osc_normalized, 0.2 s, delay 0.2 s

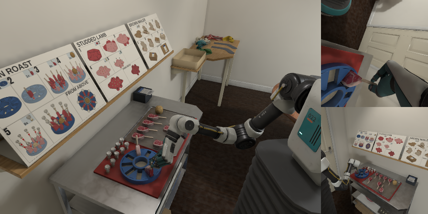R 532 -227 137, 80 0 -60, -22 93 -29, 0, tips 16 34 125, 17 53 126, 7 44 66, -10 41 59, -22 41 53. Base. Camera 593 443 884, -11 -83 -54, -99 11 3

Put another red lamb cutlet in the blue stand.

[-0.002, 0.000, 0.001, 0.000, 0.000, 0.000, 0.99, 0.000, 0.000, 0.000, 0.000, 0.000, 0.000, 0.000, 0.000, 0.000, 0.000, 0.000, 0.000, 0.000, 0.000, 0.000, 0.000, 0.000, 0.000]
